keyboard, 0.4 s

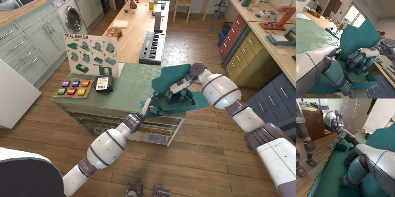R 184 679 452, -2 97 -24, -100 -4 -7, 48, tips 22 22 153, 30 90 155, 7 91 154. L 103 669 411, 93 33 16, 17 0 -98, 119, tips 21 16 151, 40 -179 117, 5 -161 148. Base. Head 8 55. Camera 1504, 0 82 57, 100 0 0

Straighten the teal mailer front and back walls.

R> r1 w1 k5 l1 x14 thumb 1 12 -2 index 0 -8 -2 middle 0 -2 -1 L> x1 index -4 -1 -2
